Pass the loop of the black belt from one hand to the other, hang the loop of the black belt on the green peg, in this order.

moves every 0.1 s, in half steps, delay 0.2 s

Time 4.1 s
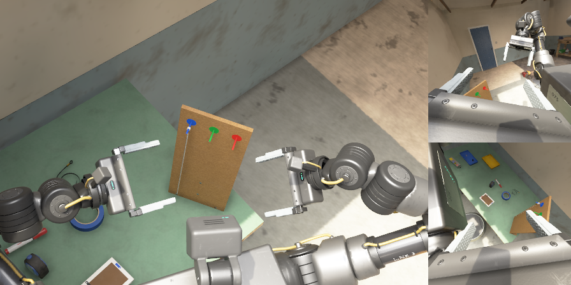C557 R564766391436576513480467592110e672742368 L511750388591508540534540415110e401784370

hold
R500504500 L500504500
R500514500e500514500 L500514500e500514500
R500530500e500530500 L500530500e500530500
R500544500e500544500 L500544500e500544500
R500552500e501548503 L500554500e498552499
R500554500e501548503 L500554500e498552499
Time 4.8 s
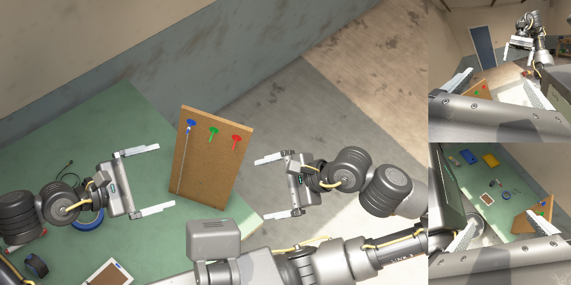C557 R564770391436576513479467592110e672745368 L511754388591508540534540415110e401787370

R500546500e500544500 L500546500e500546500
R500542500e500542500 L500540500e500542500
R501542498e500542500 L501542498e500542500
R500542500e500540500 L500540500e500542500
R500540500e500540500 L500540500e500542500
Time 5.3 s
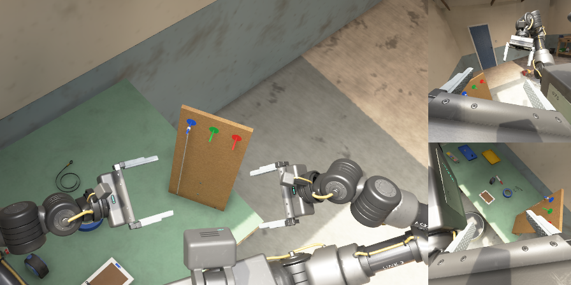C557 R564783391436576513480467592110e672756369 L511767388591507540534540415110e400799370

R500536500e498540499 L500538500e500538500
R500542500e500542500 L500542500e500542500
R498542499e500542500 L498542499e500542500
R498536499e499540497 L498536499e502538501
R500524500e497534497 L501524498e502526501
